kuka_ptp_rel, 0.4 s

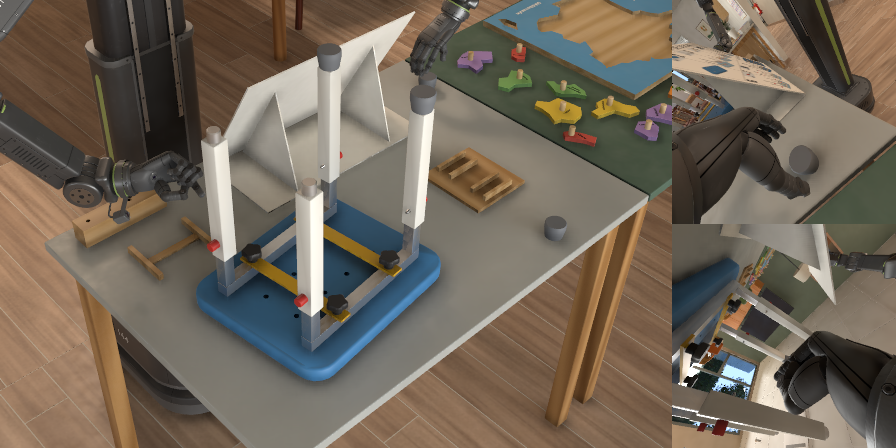R joints 26 68 -89 101 -124 -57 94, 413 -229 179, 99 14 -3, -12 96 26, 0, tips 18 37 67, 15 40 105, 5 37 63, -8 34 56, -18 33 50. L joints 61 79 -121 69 -27 59 35, 268 499 65, 0 0 -100, 9 100 0, 70, tips 13 2 104, 18 -80 105, 3 -81 105, -10 -81 102, -23 -80 90. Torso joints 791. Base. Camera 1479 -907 1203, -55 51 -66, 68 74 1

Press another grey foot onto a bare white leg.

L: PTP_REL {A1 -2.31, A2 -2.04, A3 0.12, A4 -2.27, A5 2.42, A6 -0.52, A7 -1.97}
L: GRIP(57.2)
L: SET_thumb({thumb_x 0.0, thumb_y -7.9, thumb_z 0.0})
L: SET_index({index_x 0.0, index_y 6.3, index_z 0.0})
L: SET_middle({middle_x 0.0, middle_y 6.5, middle_z 0.0})
L: SET_ring({ring_x 0.0, ring_y 8.3, ring_z 0.1})
L: SET_little({little_x -0.6, little_y 9.0, little_z 2.1})
